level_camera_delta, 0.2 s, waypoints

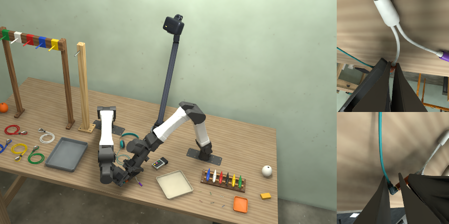R -96 1482 1230, 58 81 5, 59 -46 66, 17. L -64 1474 1240, -49 76 -43, 74 10 -67, 8. Camera 1502, 6 63 77, 100 -9 0

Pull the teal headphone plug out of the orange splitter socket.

R498501498500500500484 L502500500501500500492
